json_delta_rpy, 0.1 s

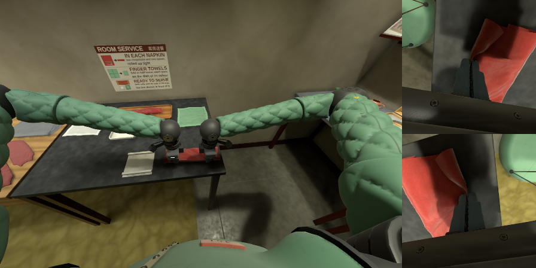R 510 -85 856, 0 1 -100, -100 0 0, 2. L 523 75 856, -1 0 -100, 100 -1 -1, 2. Base. Head -7 46. Camera 139 0 1435, 69 -9 -72, -12 -99 1

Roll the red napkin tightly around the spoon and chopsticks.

{"right": {"position": {"x": -2.2, "y": 0.4, "z": -1.7}, "rotation": {"roll": -0.5, "pitch": 0.1, "yaw": 0.0}, "grip": 0.04}, "left": {"position": {"x": -2.6, "y": 0.3, "z": -2.5}, "rotation": {"roll": -0.2, "pitch": -0.4, "yaw": 0.0}, "grip": 0.05}}
